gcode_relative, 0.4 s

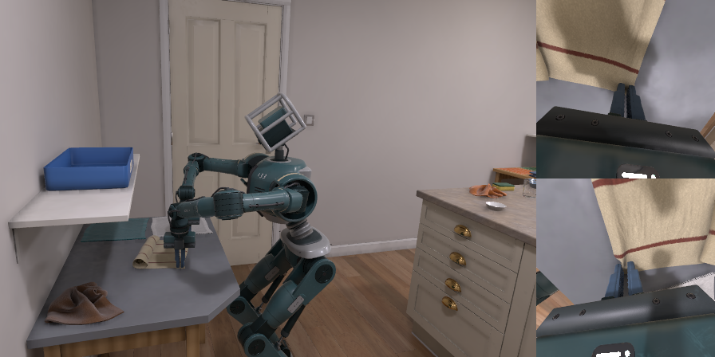R 396 -118 774, 1 1 -100, 98 -19 1, 9. L 446 109 774, 0 0 -100, -98 20 0, 6. Base. Camera 565 1397 1426, -32 -92 -24, -95 32 4

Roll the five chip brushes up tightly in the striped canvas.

T1 G91 G1 X1.1 Y-0.9 Z0.0 A0.0 B0.0 C0.0 S5.9
T2 G91 G1 X1.3 Y-0.4 Z0.0 A0.0 B0.0 C0.0 S3.2
